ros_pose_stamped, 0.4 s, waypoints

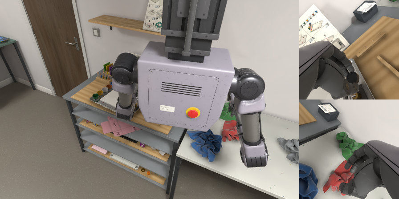R 380 -327 253, -8 0 -100, 100 -1 -8, 31, tips 15 24 124, 22 69 125, 5 70 125, -11 40 66, -27 38 59. L 549 296 147, 0 0 -100, -93 37 0, 23, tips 15 -24 124, 22 -62 125, 5 -61 125, -12 -43 55, -28 -40 51. Base. Camera -584 -1 1019, 77 16 -61, 22 -98 2
right_pose: {position: {x: 0.3796, y: -0.3274, z: 0.2529}, orientation: {x: -0.709, y: -0.704, z: 0.029, w: 0.031}}
right_gripper: {position: 0.0312}
right_thumb: {thumb_x: 0.0150, thumb_y: 0.0235, thumb_z: 0.1244}
right_index: {index_x: 0.0225, index_y: 0.0694, index_z: 0.1250}
right_middle: {middle_x: 0.0050, middle_y: 0.0701, middle_z: 0.1252}
right_ring: {ring_x: -0.0113, ring_y: 0.0402, ring_z: 0.0659}
right_little: {little_x: -0.0271, little_y: 0.0377, little_z: 0.0595}
left_pose: {position: {x: 0.5495, y: 0.2956, z: 0.1470}, orientation: {x: 0.559, y: -0.829, z: 0.001, w: 0.001}}
left_gripper: {position: 0.0228}
left_thumb: {thumb_x: 0.0152, thumb_y: -0.0241, thumb_z: 0.1243}
left_index: {index_x: 0.0218, index_y: -0.0625, index_z: 0.1248}
left_middle: {middle_x: 0.0050, middle_y: -0.0613, middle_z: 0.1250}
left_ring: {ring_x: -0.0118, ring_y: -0.0426, ring_z: 0.0553}
left_little: {little_x: -0.0277, little_y: -0.0401, little_z: 0.0510}
base: {forward: 0.0000, left: 0.0000, turn_left: 0.000}

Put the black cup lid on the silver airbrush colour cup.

right_pose: {position: {x: 0.3795, y: -0.3275, z: 0.2528}, orientation: {x: -0.709, y: -0.704, z: 0.029, w: 0.031}}
right_gripper: {position: 0.0315}
right_thumb: {thumb_x: 0.0147, thumb_y: 0.0234, thumb_z: 0.1249}
right_index: {index_x: 0.0224, index_y: 0.0703, index_z: 0.1252}
right_middle: {middle_x: 0.0050, middle_y: 0.0705, middle_z: 0.1254}
right_ring: {ring_x: -0.0114, ring_y: 0.0402, ring_z: 0.0660}
right_little: {little_x: -0.0276, little_y: 0.0376, little_z: 0.0588}
left_pose: {position: {x: 0.5932, y: 0.3286, z: 0.1723}, orientation: {x: 0.614, y: -0.789, z: 0.002, w: -0.001}}
left_gripper: {position: 0.0080}
left_thumb: {thumb_x: 0.0161, thumb_y: -0.0372, thumb_z: 0.1215}
left_index: {index_x: 0.0218, index_y: -0.0572, index_z: 0.1232}
left_middle: {middle_x: 0.0050, middle_y: -0.0557, middle_z: 0.1233}
left_ring: {ring_x: -0.0117, ring_y: -0.0427, ring_z: 0.0552}
left_little: {little_x: -0.0275, little_y: -0.0401, little_z: 0.0509}
base: {forward: -0.0001, left: -0.0001, turn_left: 0.000}
